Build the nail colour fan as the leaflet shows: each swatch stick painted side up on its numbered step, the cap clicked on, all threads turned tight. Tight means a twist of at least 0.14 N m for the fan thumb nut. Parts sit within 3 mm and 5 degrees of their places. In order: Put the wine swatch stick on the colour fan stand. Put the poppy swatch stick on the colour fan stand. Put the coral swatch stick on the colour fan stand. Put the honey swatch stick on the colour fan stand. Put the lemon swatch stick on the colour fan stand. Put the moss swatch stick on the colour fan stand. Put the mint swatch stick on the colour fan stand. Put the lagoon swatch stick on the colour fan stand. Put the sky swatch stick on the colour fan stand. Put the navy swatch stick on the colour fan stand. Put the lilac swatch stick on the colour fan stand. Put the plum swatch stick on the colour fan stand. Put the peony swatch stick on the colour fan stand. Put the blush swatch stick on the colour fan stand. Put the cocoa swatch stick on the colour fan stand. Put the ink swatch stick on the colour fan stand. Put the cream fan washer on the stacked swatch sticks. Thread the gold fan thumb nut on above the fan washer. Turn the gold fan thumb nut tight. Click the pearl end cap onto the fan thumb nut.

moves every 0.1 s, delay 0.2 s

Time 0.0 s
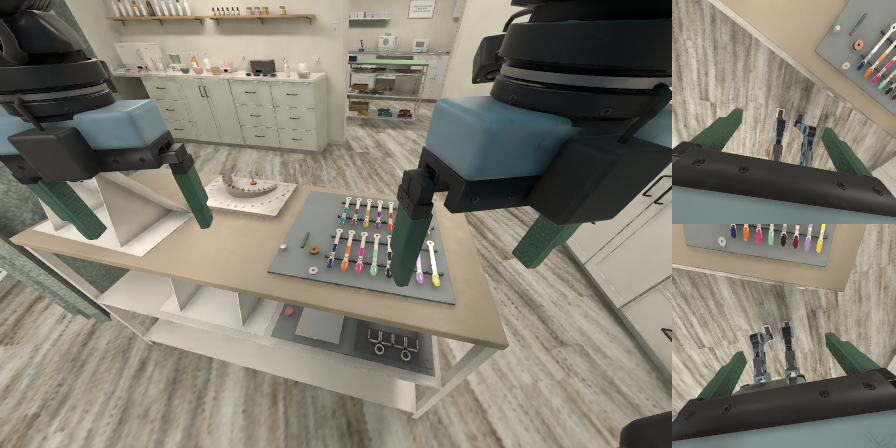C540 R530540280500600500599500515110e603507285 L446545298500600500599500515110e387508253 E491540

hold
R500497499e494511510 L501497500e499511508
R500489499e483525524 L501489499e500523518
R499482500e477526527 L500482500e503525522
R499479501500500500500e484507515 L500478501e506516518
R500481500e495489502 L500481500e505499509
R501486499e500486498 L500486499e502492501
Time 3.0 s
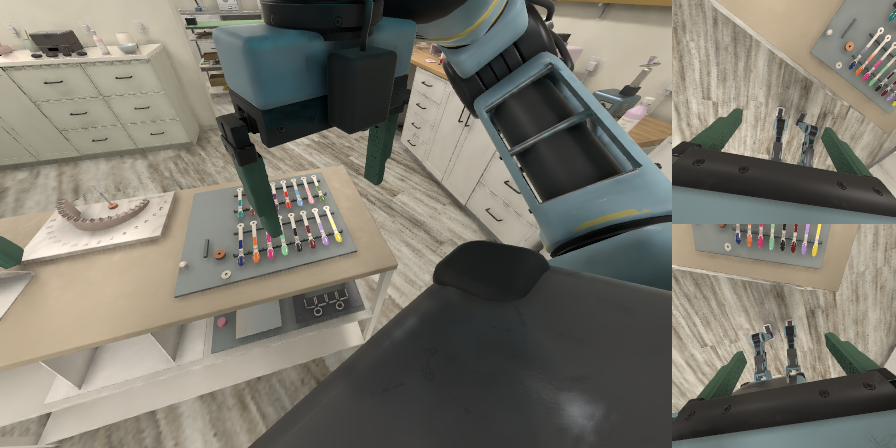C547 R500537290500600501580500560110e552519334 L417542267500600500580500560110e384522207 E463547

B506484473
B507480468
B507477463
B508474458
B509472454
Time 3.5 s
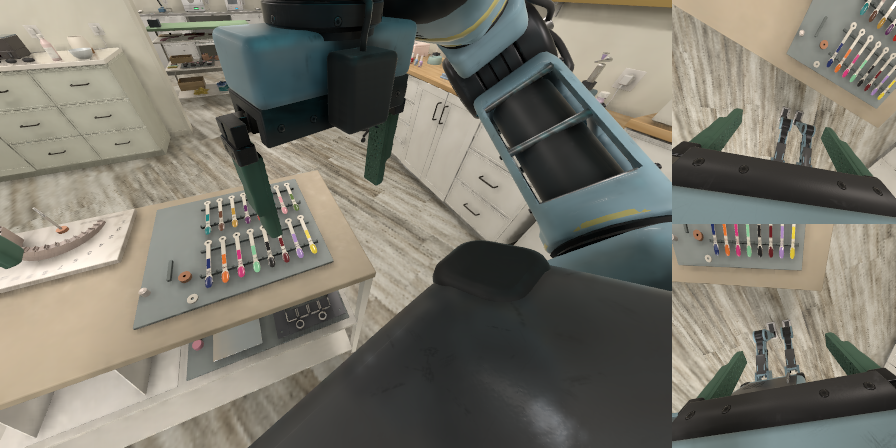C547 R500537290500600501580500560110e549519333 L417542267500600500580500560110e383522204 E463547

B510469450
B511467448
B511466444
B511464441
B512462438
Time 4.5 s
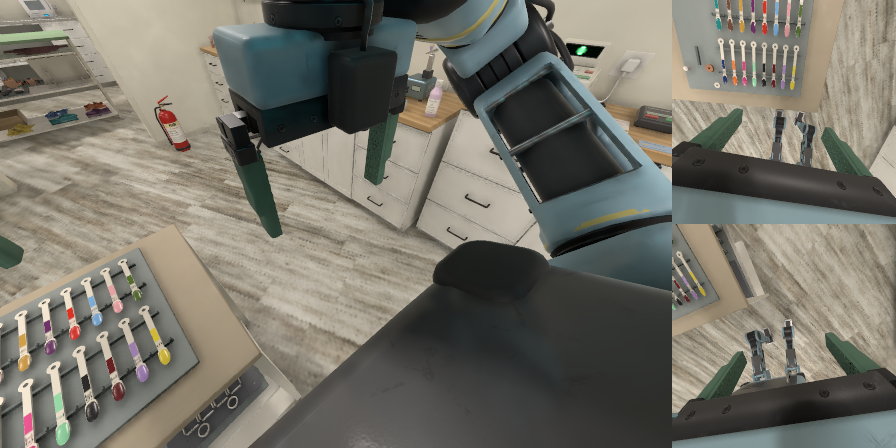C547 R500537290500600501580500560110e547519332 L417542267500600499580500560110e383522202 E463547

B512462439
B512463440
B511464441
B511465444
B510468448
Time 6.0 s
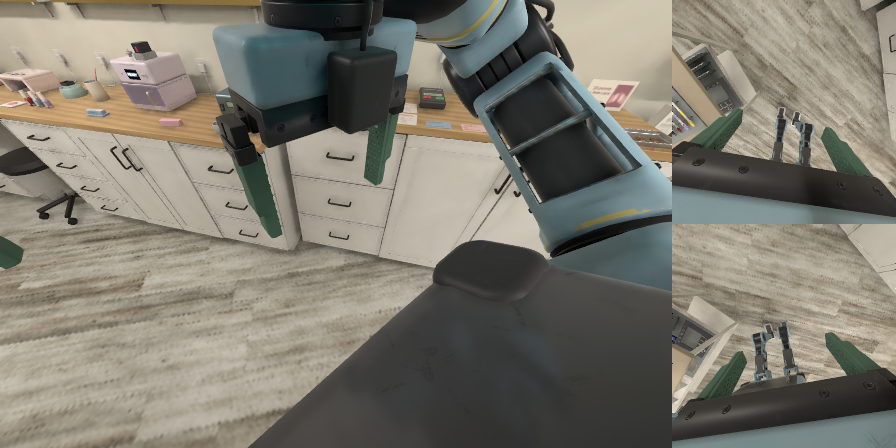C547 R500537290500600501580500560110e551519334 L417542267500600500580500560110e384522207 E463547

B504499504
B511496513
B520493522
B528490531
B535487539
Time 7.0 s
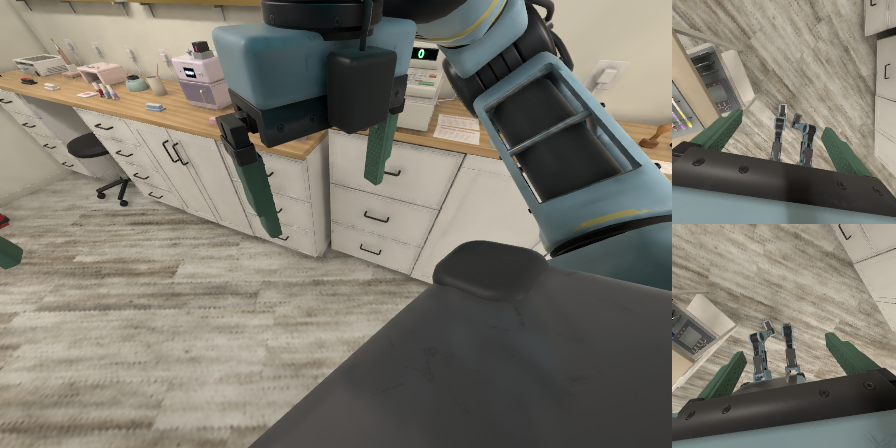C547 R500537290500600501580500560110e551519334 L417542267500600500580500561110e384522207 E463547

B564479573
B566479574
B567479574
B567479574
B565480573
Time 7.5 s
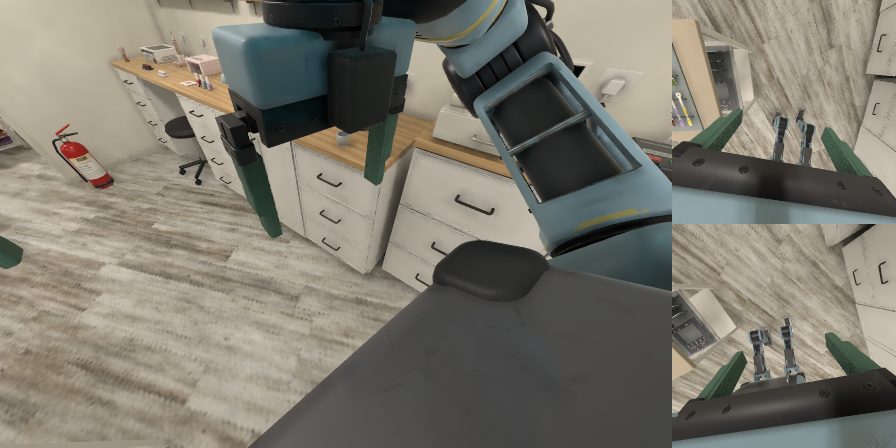C547 R500537290500600501580500560110e556519329 L417542267500600500580500560110e385522207 E463547

B563480571
B559481567
B555482562
B549484555
B544485550
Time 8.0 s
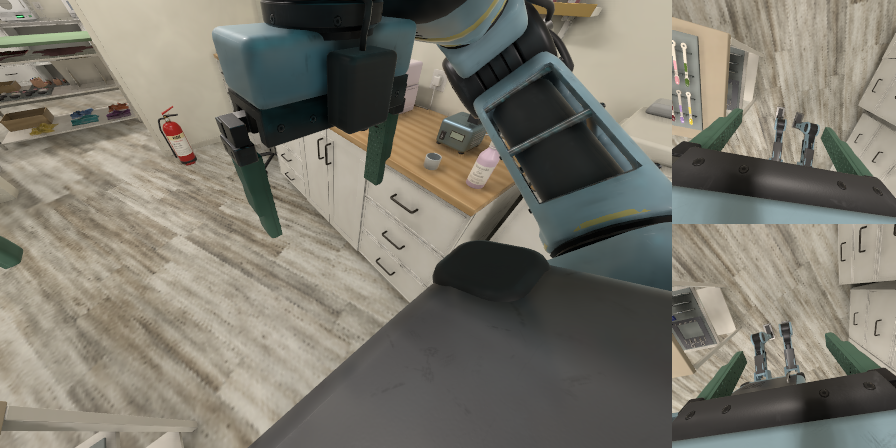C547 R500537290500600500580500560110e552518333 L417542267500600500580500560110e384522206 E463547

B537487542
B530489534
B522491525
B515494517
B507497508
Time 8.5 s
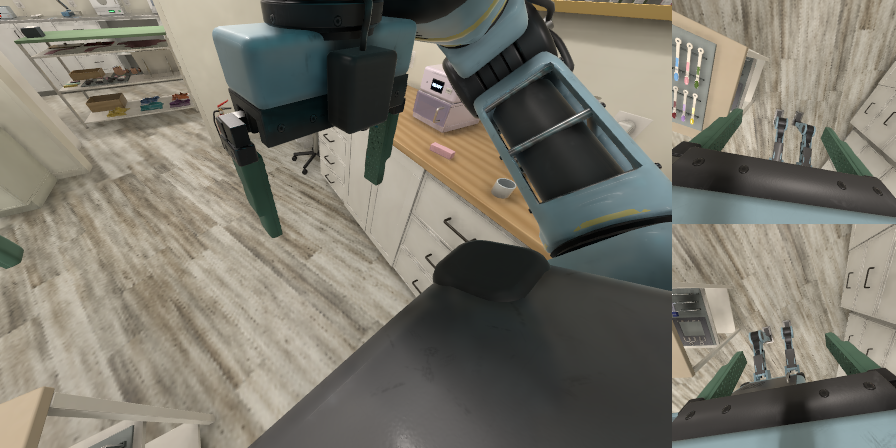C547 R500537290500600500580500560110e552518333 L417542267500600500580500560110e384522207 E463547

B504499503
B509497503
B518494505
B527491508
B535488510
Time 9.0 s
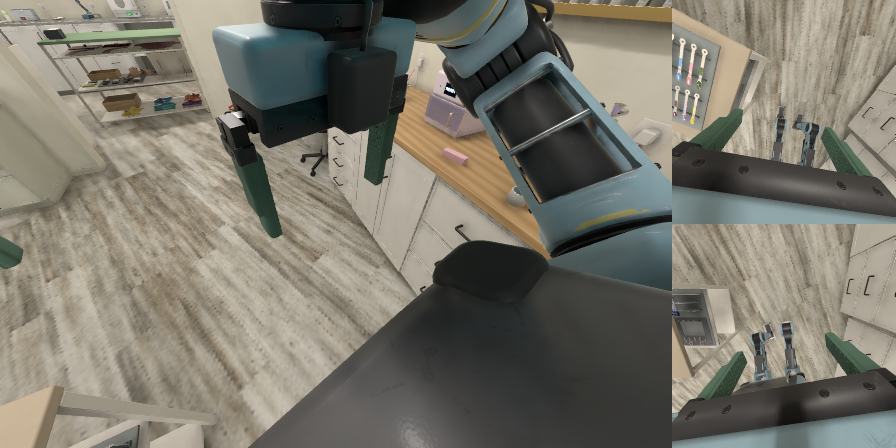C547 R500537290500600501580500560110e551519335 L417542267500600500580500560110e384522208 E463547

B542486512
B548484514
B554482516
B558481517
B561480518
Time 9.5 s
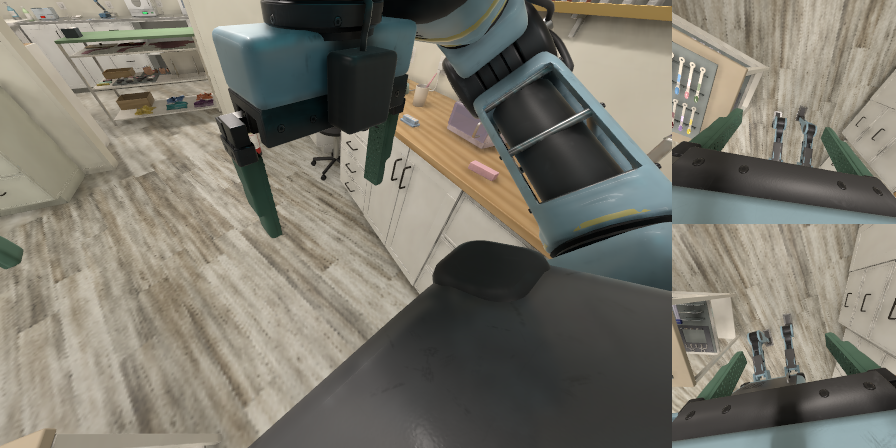C547 R500537290500600501580500560110e551519334 L417542267500600500580500560110e384522207 E463547

B563479519
B565479520
B567478520
B567478520
B565479519
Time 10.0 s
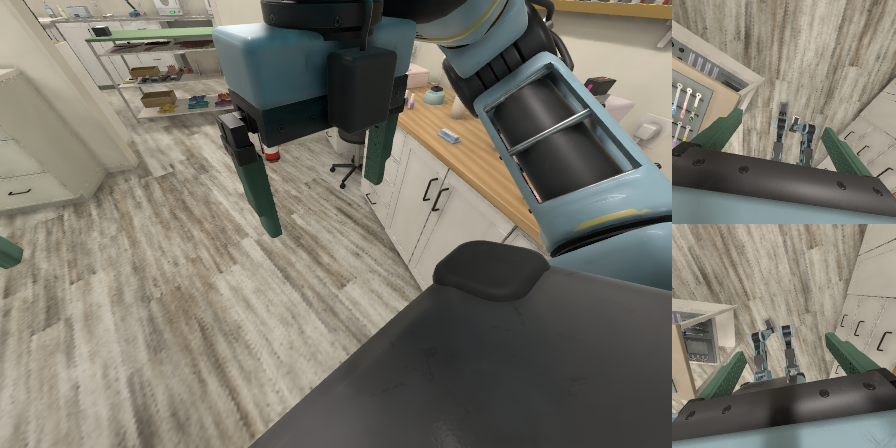C547 R500537290500600501580500560110e551519334 L417542267500600500580500560110e384522207 E463547

B562480518
B557481517
B553483516
B548484515
B542486513
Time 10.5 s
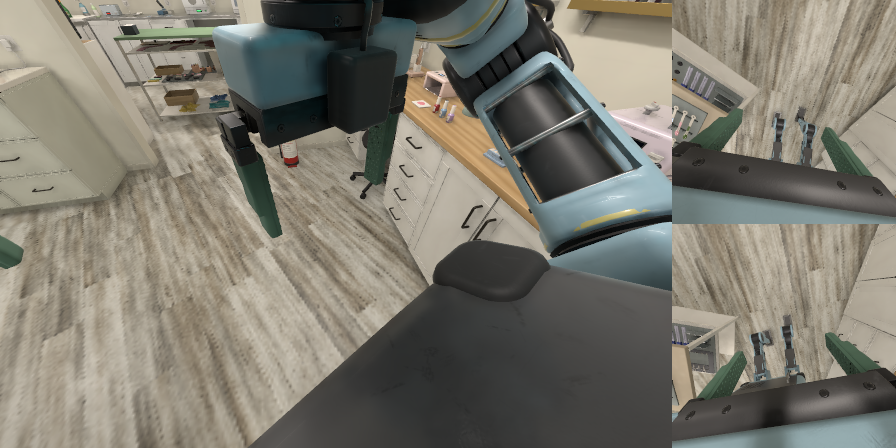C547 R500537290500600501580500560110e552519333 L417542267500600500580500560110e384522207 E463547

B535488511
B527491508
B520493506
B512496503
B505498502
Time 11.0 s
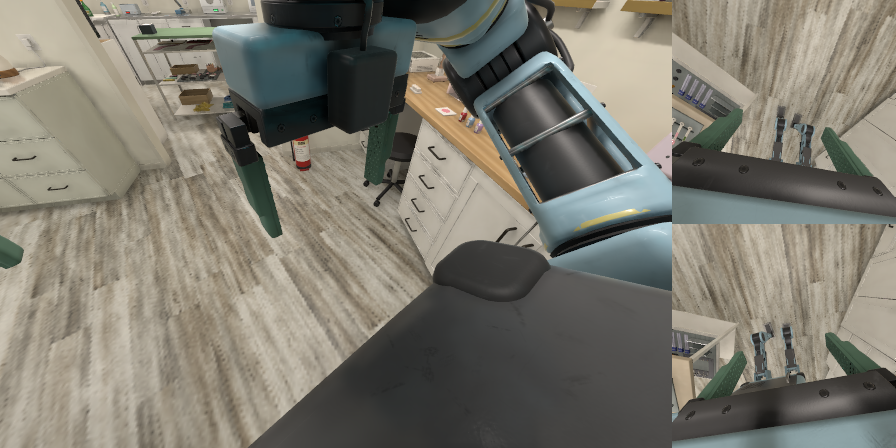C547 R500537290500600500580500560110e552519333 L417542267500600499580500560110e384522207 E463547

B502499504
B505497511
B509494518
B514491525
B518489532
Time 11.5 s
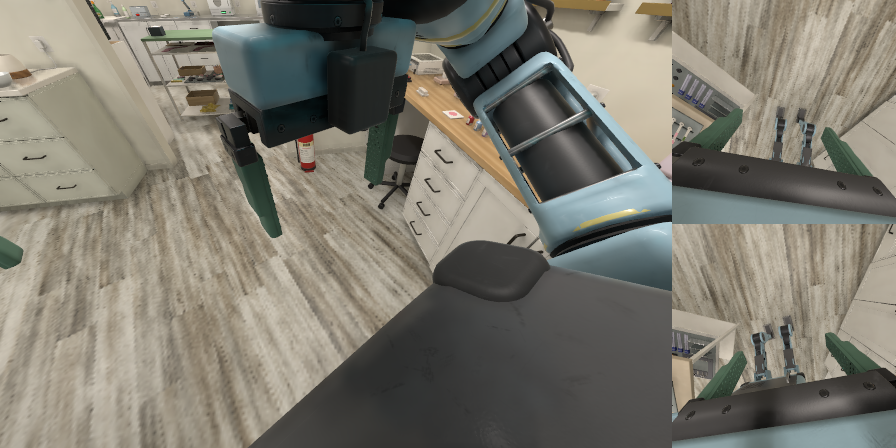C547 R500537290500600501580500560110e552519334 L417542267500600500580500560110e384522208 E463547

B521487539
B523485545
B526483550
B530482556
B532481560
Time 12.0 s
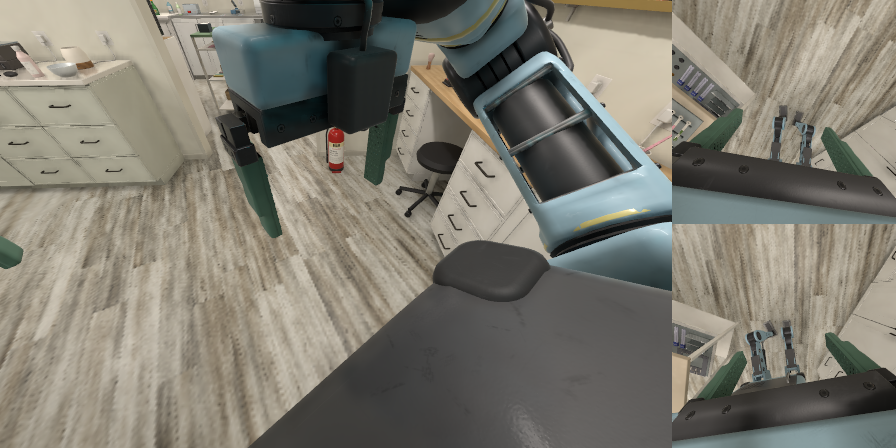C547 R500537290500600501580500560110e554519332 L417542267500600500580500560110e384522208 E463547

B534479565
B537478570
B539477573
B541476576
B543475579
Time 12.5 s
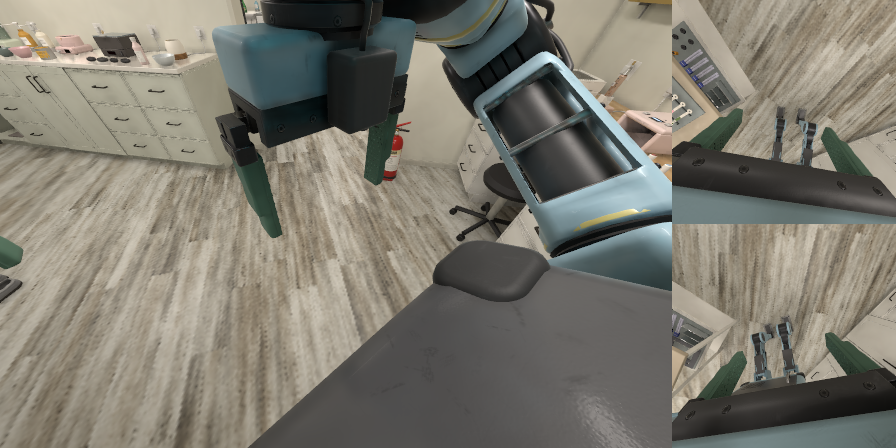C547 R500537290500600501580500560110e551519334 L417542267500600500580500560110e384522207 E463547

B543475581
B544475583
B545474585
B546474585
B545475583
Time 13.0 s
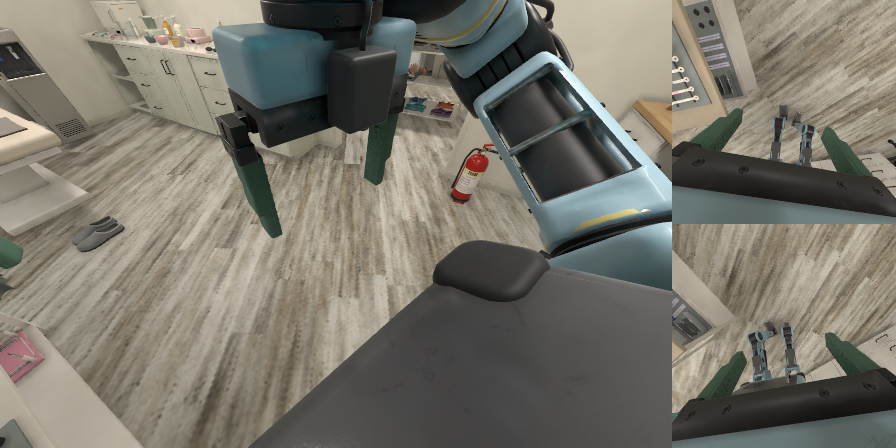C547 R500537290500600501580500560110e551519334 L417542267500600500580500560110e384522207 E463547

B544475582
B543475581
B542475579
B540476576
B539477574
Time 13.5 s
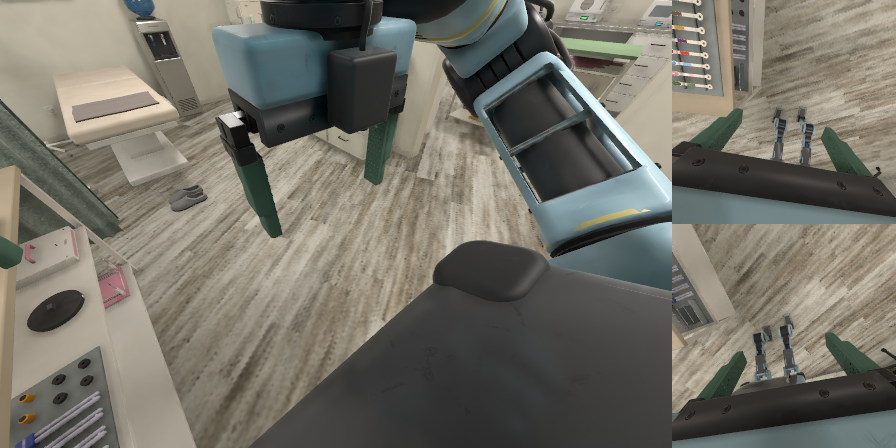C547 R500537290500600501580500560110e552519333 L417542267500600500580500560110e384522207 E463547

B537478570
B535479566
B532481561
B529482555
B526484550
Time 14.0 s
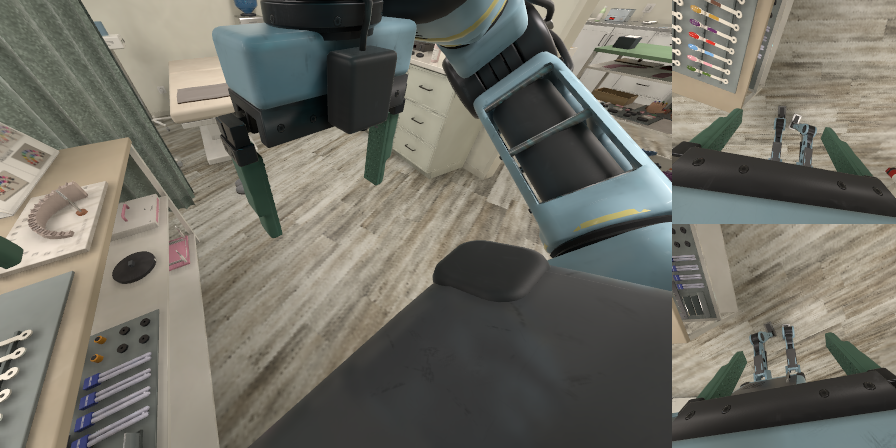C547 R500537290500600500580500560110e552519333 L417542267500600500580500560110e384522207 E463547

B523486544
B520487539
B517489532
B513491525
B509494518
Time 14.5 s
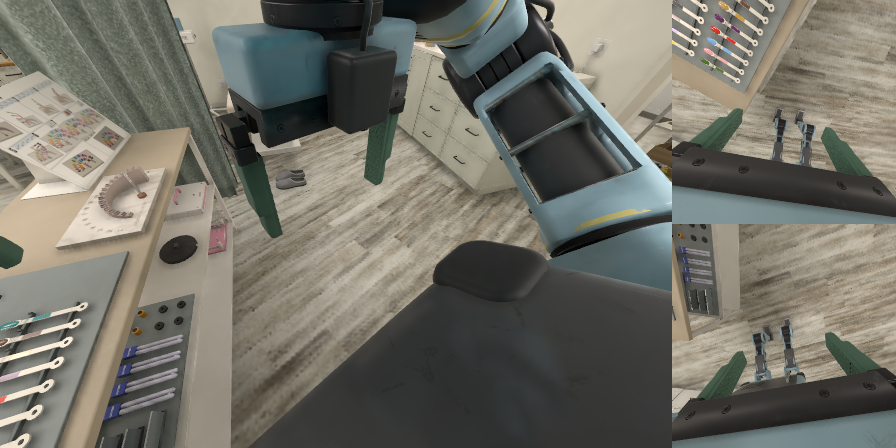C547 R500537290500600501580500560110e552519333 L417542267500600500580500560110e384522207 E463547

B506496511
B503498505
B502498505
B504496510
B507493519
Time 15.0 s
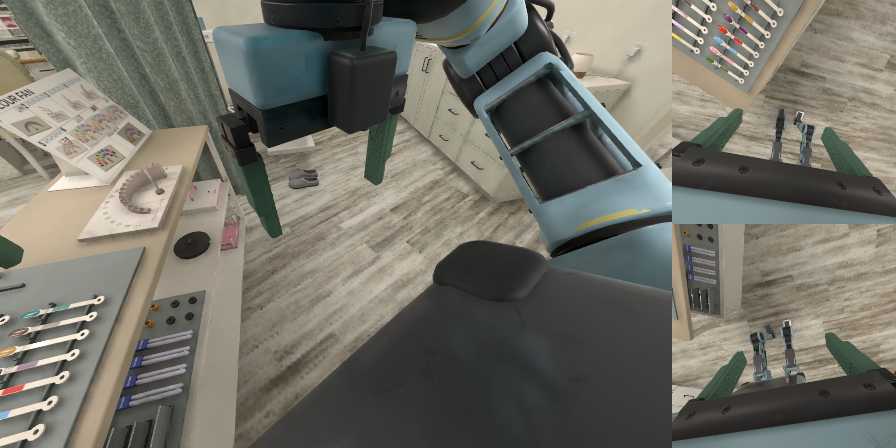C547 R500537290500600501580500560110e552519334 L417542267500600500580500560110e384522207 E463547

B510490527
B514487535
B517485542
B519483549
B522480554
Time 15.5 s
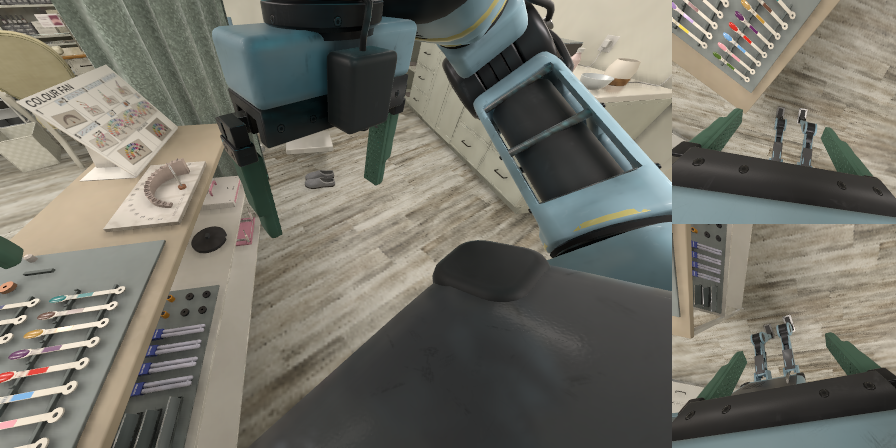C547 R500537290500600501580500560110e551519334 L417542267500600500580500560110e384522207 E463547

B524478560
L500500501 B527476566
B528475571
B530474575
B532473578
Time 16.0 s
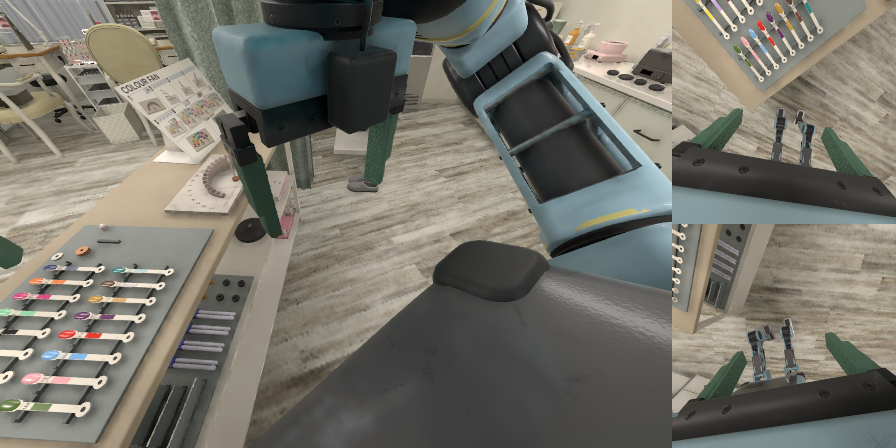C547 R500537290500600501580500560110e555519331 L417542267500600500580500560110e384522209 E463547

B533472580
B533472582
B533471583
B533471583
B533472582
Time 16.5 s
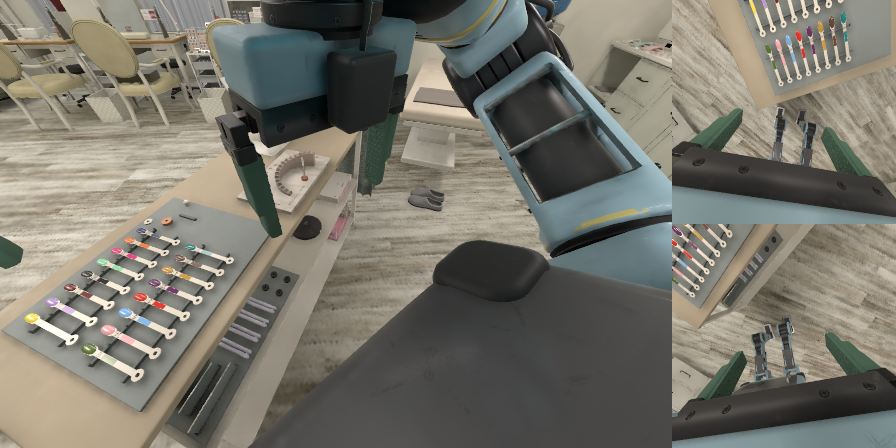C547 R500537290500600501580500560110e552519334 L417542267500600500580500560110e384522207 E463547

B533472580
B532473578
B531473576
B529475571
B527476566
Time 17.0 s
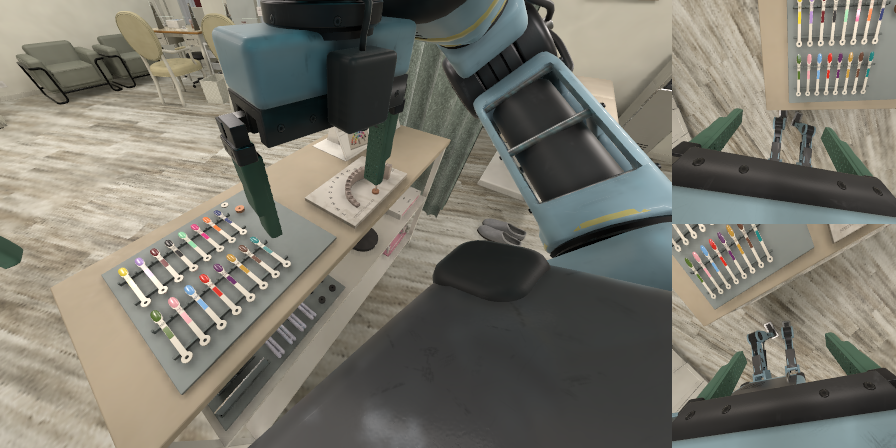C547 R500537290500600501580500560110e552519334 L417542267500600500580500560110e384522207 E463547

B524478562
B522480557
B520482550
B517484544
B514487537
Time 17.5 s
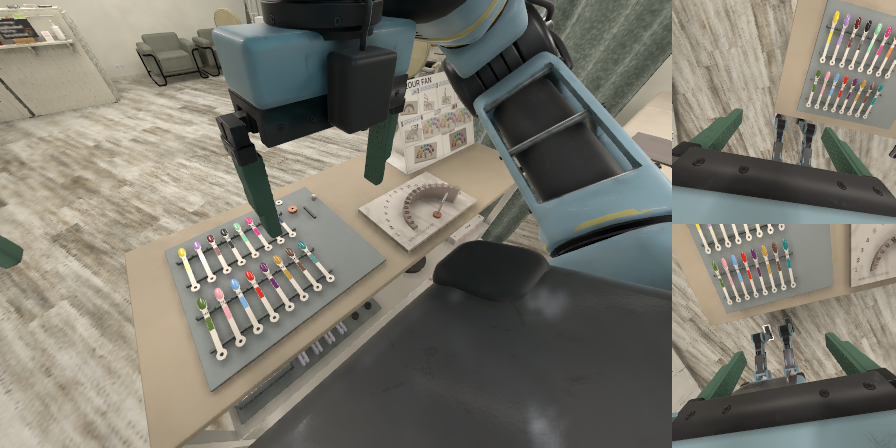C547 R500537290500600501580500560110e552519334 L417542267500600500580500560110e384522207 E463547

B511490529
B508492521
B505495513
B503498506
hold
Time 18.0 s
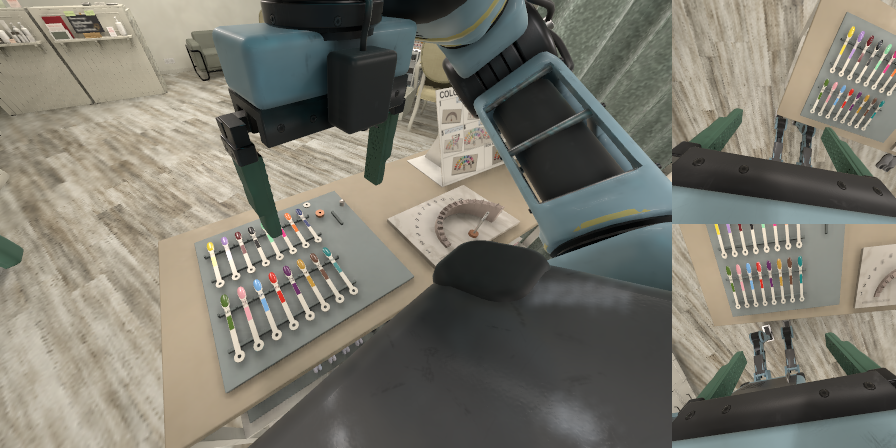C547 R500537290500600501580500560110e552519333 L417542267500600500580500560110e384522207 E463547

hold
hold
hold
hold
hold
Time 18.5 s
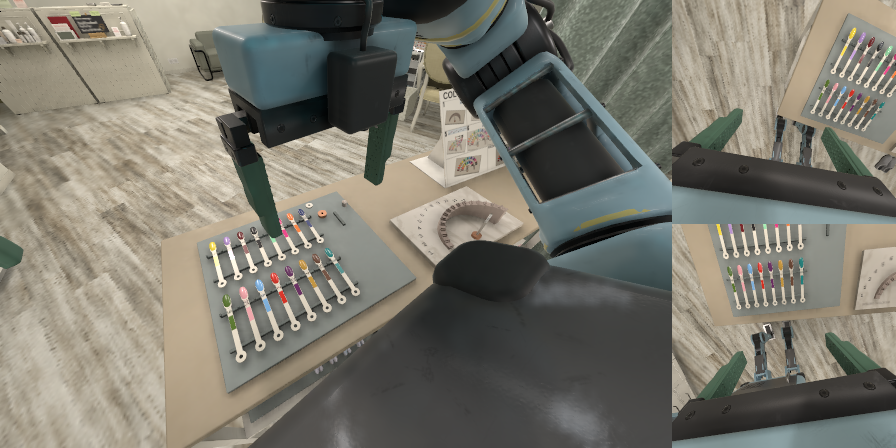C547 R500537290500600501580500560110e552519334 L417542267500600500580500560110e384522207 E463547

L497501496
L493503490e496497486
L487506481e493493472
L482507473e492492462
L477509467e493491453
L475510465e495493449
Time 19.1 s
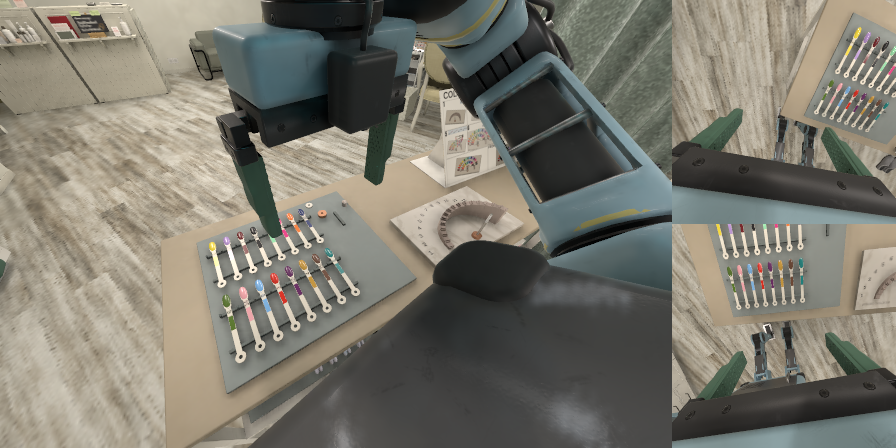C547 R500537290500600501580500560110e552519334 L413544261500600500580500560110e381520196 E463547

L476509466e496501455
L480508470e497508465
L485507479
L491504488
L496501494
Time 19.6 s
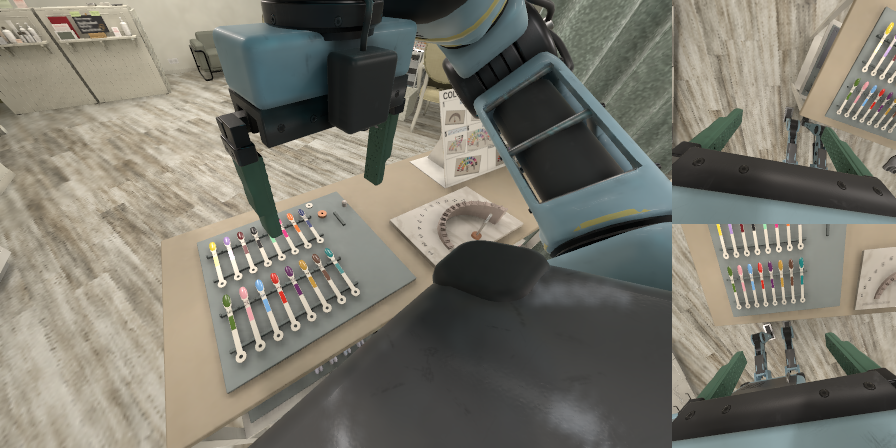C547 R500537290500600501580500560110e552519334 L402549244500600500580500560110e379521175 E463547

hold
hold
hold
hold
R500501499499501500500
R499501497497501500500
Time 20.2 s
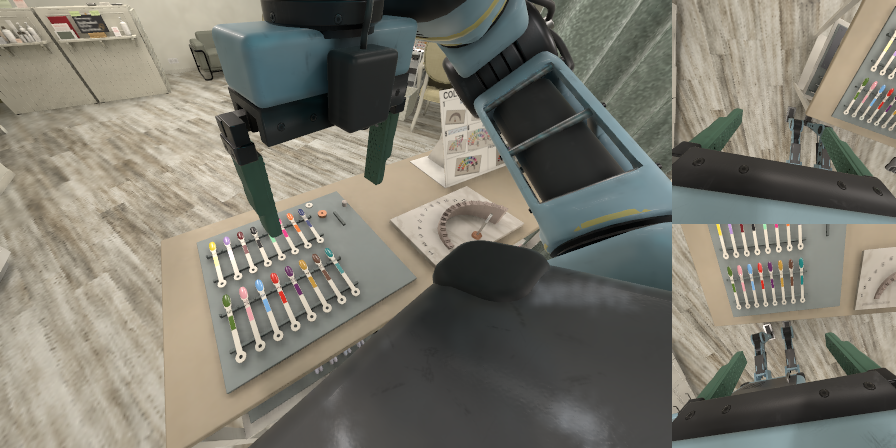C547 R500537290500600501580500560110e552518334 L400549241500600500580500560110e379522173 E463547

R498502494496502500500
R497503491494504500500e502501501
R497504489492505500500e504501501
R496503487490506500500e502503501
R495503485488507500500e502504501
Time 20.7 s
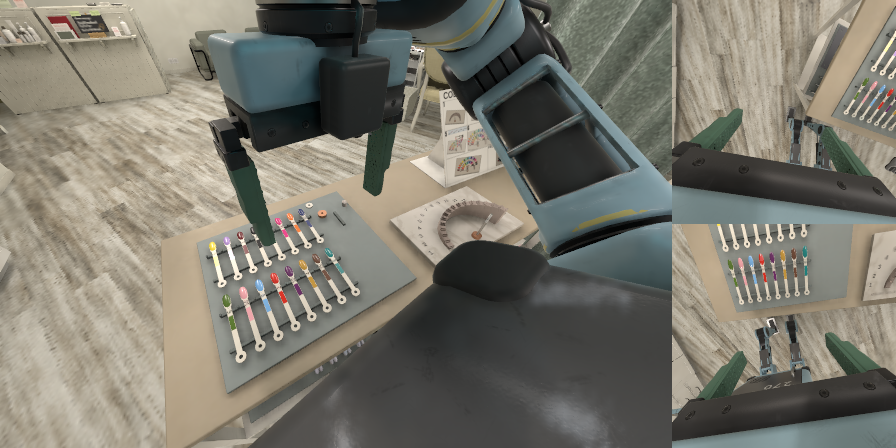C547 R499539287500600491583505555110e552519334 L400549242500600500580500560110e379522173 E463547

R494502482486508499500e504504502
R494500480484509499500e504503501
R493499477482511498500e505505502
R492497476481513497500e504506502
R491494475480514496500e503506502
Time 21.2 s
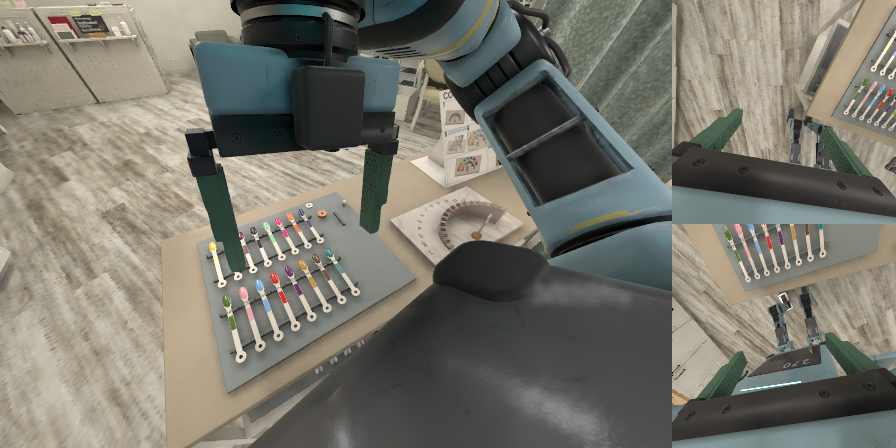C547 R495539276498594465591516538110e554521335 L400549241500600500580500560110e379522173 E463547

R490491474478515495500e504506502
R488488475476516493500e505506502
R486484478475517492500e505507502
R483480480473519490500e505508502
R479477483472521489500e505508502
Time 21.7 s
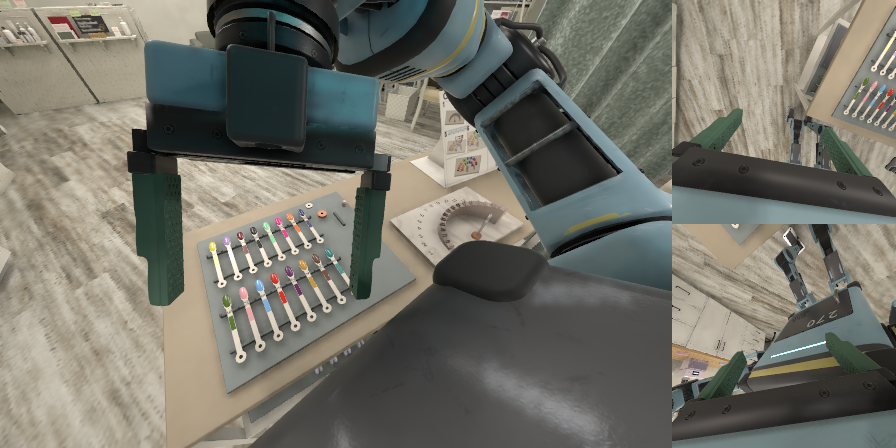C547 R490535264493575434599516507110e555524335 L400550241500600500580500560110e379522173 E463547

R476475488471522487500e506508502
R473473494469522485500e508507502
R469473501468523483500e507508502
R466474509467524481500e507509502
R464476518466524480500e508510502
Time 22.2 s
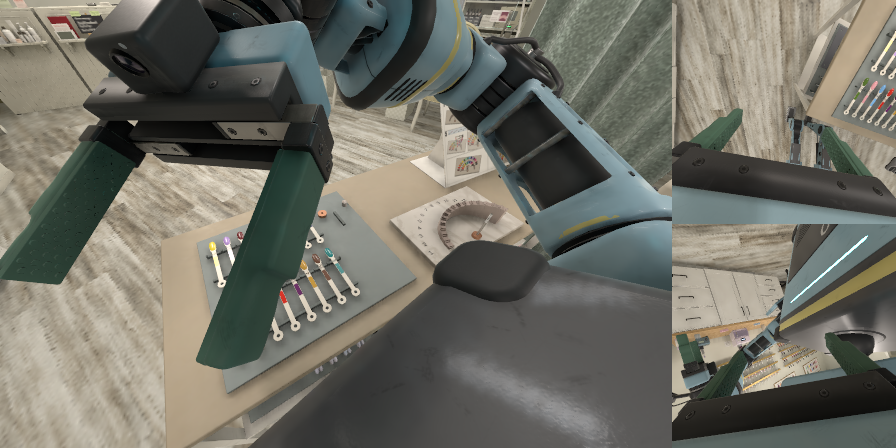C547 R475520258471530409590478463110e558528336 L400549241500600500580500560110e379522173 E463547

R462480527465524479500e507508501
R460485535464525477500
R460492543463525477500
R461501551462525477500
R463510557462526476500
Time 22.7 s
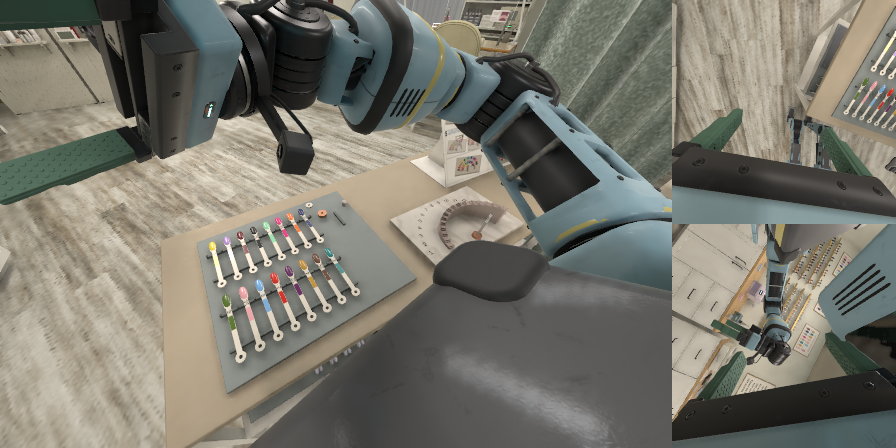C547 R457510271439495421555425463110e561531337 L400549241500600500580500560110e379522173 E463547

R467520562462526476500
R473528563462526477500
R480531555463525478500
R486528541464522479500
R489524529463520480500e496495500
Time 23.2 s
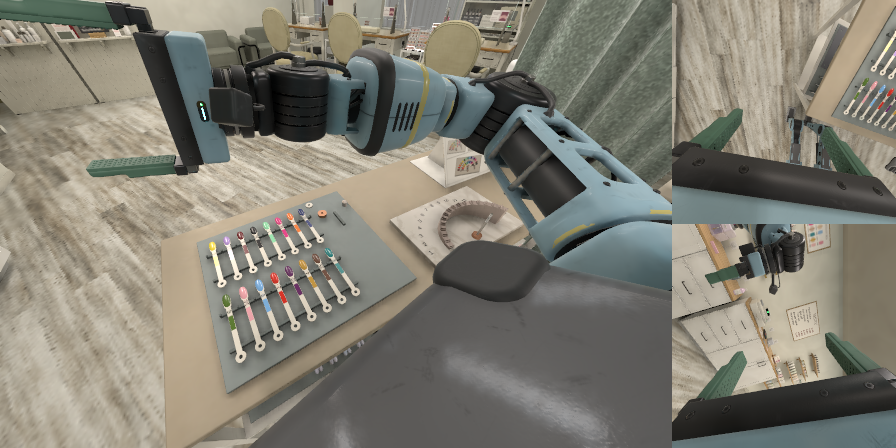C547 R438521305404490473504403522110e565536337 L400549241500600500580500560110e379522173 E463547

R490524524460519480500
R493528523459520480500
R497533522459522480500
R503536517461522480500e488494500
R508538511463522480500e489491499
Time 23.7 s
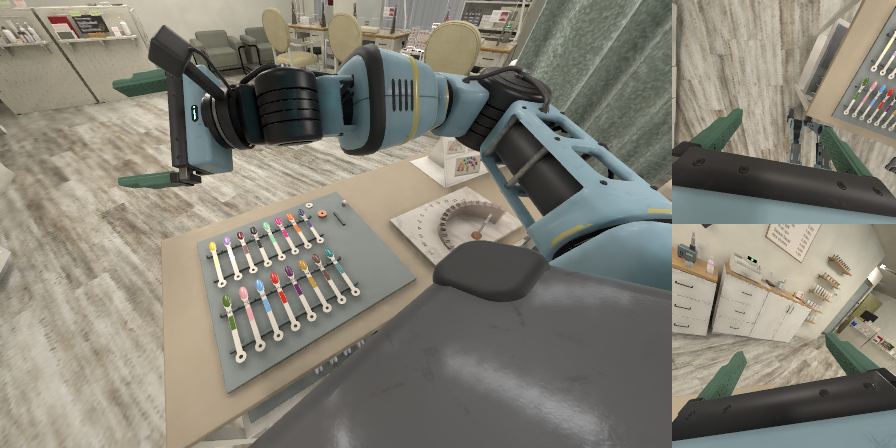C547 R434536320402521507495447585110e560534337 L400549241500600500580500560110e379522173 E463547

R513537506467523480500e489492499 L500500500e500499499
R518538501469523479500e489494499 Le500501501
R522536496472522479500e489494498
R524531493475521479500
R527528491478520479500
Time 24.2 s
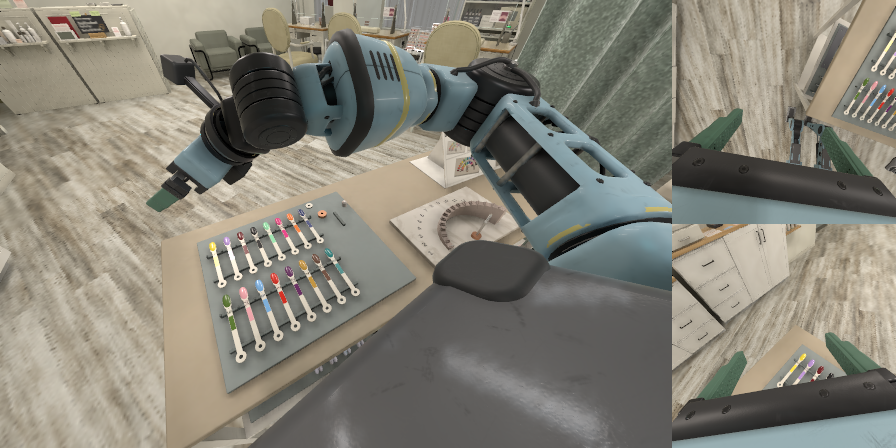C547 R440555322421559517522501598110e556531337 L400550241500600500580500560110e379522173 E463547

R528523488481519480500
R529520487484519481500
R529516487487517481500
R528512487489515482500
R527508487490514483500
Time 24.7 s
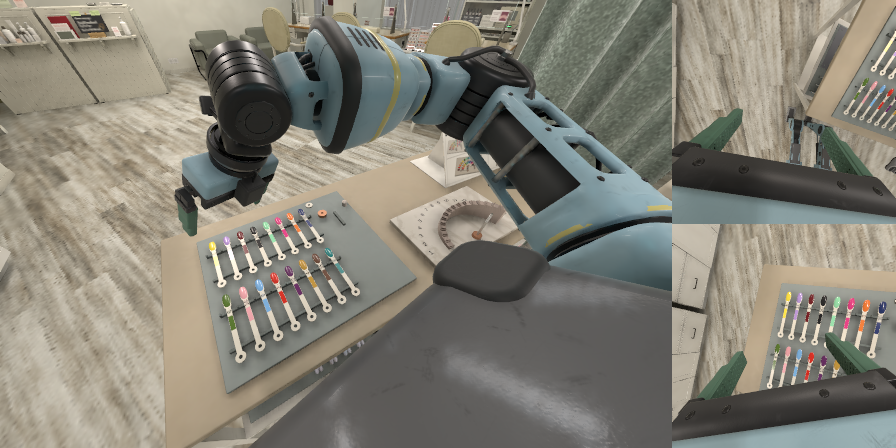C547 R455568316455589512560520578110e551529336 L400549241500600500580500561110e379522173 E463547

R525506488492512484500
R522504490494510486500
R520502491495509488500
R518500492496508489500e495499499
R515499493497506490500e496501500
